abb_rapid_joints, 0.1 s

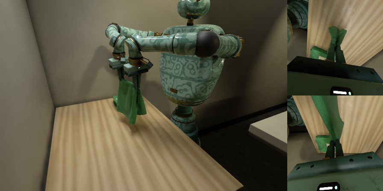R joints 112 39 -108 109 -109 106 -48, 413 -186 291, -11 -10 -99, 98 -15 -10, 6. L joints 101 10 -95 88 134 -99 8, 428 -27 289, -11 -10 -99, 98 -15 -9, 7. Torso joints 394. Base. Camera 898 546 560, -61 -68 -40, -74 67 0
T_ROB_R: MoveAbsJ [112.3,38.9,-108.0,109.2,-108.8,105.6,-48.5], vmax, fine, tool0;
T_ROB_R: g_MoveTo 6.2;
T_ROB_L: MoveAbsJ [101.4,10.3,-94.9,88.2,134.3,-98.7,8.5], vmax, fine, tool0;
T_ROB_L: g_MoveTo 6.8;
Set_torso [394.0];
Set_base [0.0,0.0,0.0];

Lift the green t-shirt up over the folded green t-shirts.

T_ROB_R: MoveAbsJ [113.8,38.8,-110.5,106.5,-109.2,106.2,-58.5], vmax, fine, tool0;
T_ROB_R: g_MoveTo 5.4;
T_ROB_L: MoveAbsJ [101.7,9.3,-95.3,88.1,133.9,-95.6,14.2], vmax, fine, tool0;
T_ROB_L: g_MoveTo 5.7;
